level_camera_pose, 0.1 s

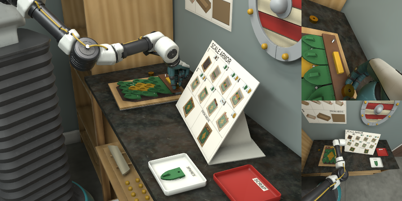R 77 698 1556, 1 100 0, 46 0 89, 19, tips 14 28 124, 24 63 126, 6 62 125, -10 43 56, -22 42 51. Base. Camera 748, -2 44 90, 100 4 0
R519675639501600500546500589019t500500500i500500500m500500500r500500500l500500500 B500500500

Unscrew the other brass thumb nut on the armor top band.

R519675639500600500547500588005t500504499i499498500m500498500l501499501
